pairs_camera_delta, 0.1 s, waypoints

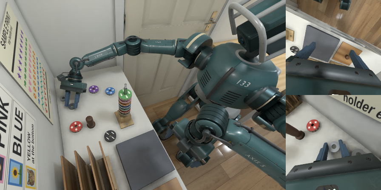R -363 50 698, -19 98 10, -98 -19 1, 35. L 131 188 478, -13 62 77, 60 67 -43, 110. Base. Camera 637, 13 -62 -77

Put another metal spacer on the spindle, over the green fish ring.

R: position x=+4 y=-10 z=-12 rotation rx=+0.0 ry=+0.0 rz=+0.1 grip=-9 | L: position x=+0 y=+0 z=+0 | base forward=+0 left=+0 turn_left=+0.0
